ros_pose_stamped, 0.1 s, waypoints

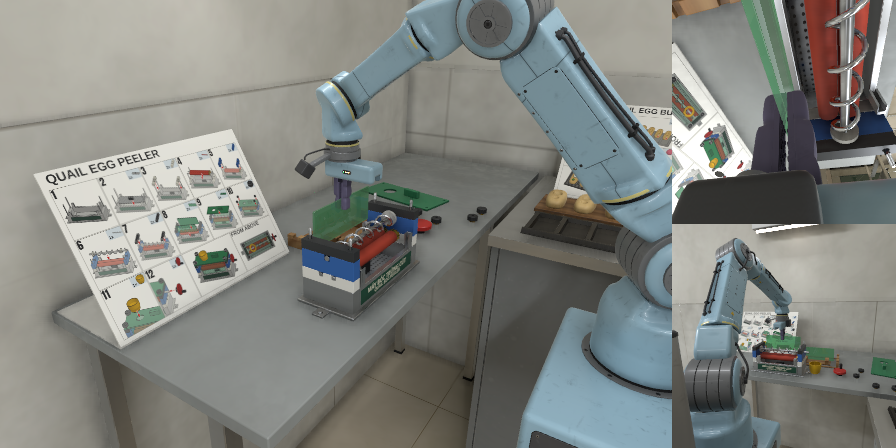R 595 19 158, 1 0 -100, -100 1 -1, 3. Base. Camera 109 755 474, 52 -77 -38, -83 -56 0
pose: {position: {x: 0.5945, y: 0.0188, z: 0.1577}, orientation: {x: -0.704, y: 0.710, z: -0.004, w: 0.002}}
gripper: {position: 0.0028}
base: {forward: 0.0000, left: 0.0000, turn_left: 0.000}

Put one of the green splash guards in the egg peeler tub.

pose: {position: {x: 0.5945, y: 0.0188, z: 0.1557}, orientation: {x: -0.705, y: 0.709, z: -0.002, w: 0.001}}
gripper: {position: 0.0001}
